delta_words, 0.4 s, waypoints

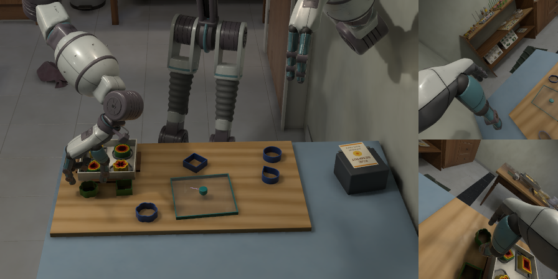R -331 1230 1528, 0 100 0, -100 0 -10, 41, tips 21 16 153, 21 100 155, 9 54 93. L 219 797 1440, 0 100 0, 27 0 96, 119, tips 21 13 152, 30 -130 154, 6 -130 154. Base. Camera 2077, 1 58 81, 100 -1 0

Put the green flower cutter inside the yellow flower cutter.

R down 22 away 1 tipaway 0 open 1t500501500i500501500m500500500 L down 1 B500500500
